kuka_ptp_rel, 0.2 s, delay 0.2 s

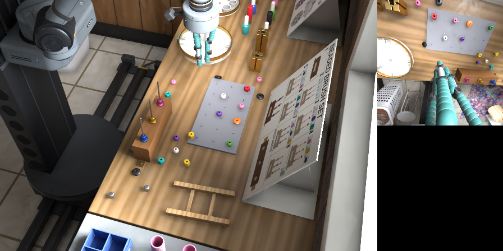R joints 41 -62 32 86 -20 73 -50, 559 42 144, 1 1 -100, 77 -64 1, 16. Torso joints 671. Base. Camera 838 -956 1122, -19 59 -78, 96 29 -2

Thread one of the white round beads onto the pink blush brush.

PTP_REL {A1 4.17, A2 -0.35, A3 -5.45, A4 4.37, A5 -0.47, A6 1.32, A7 -4.28}
GRIP(13.8)
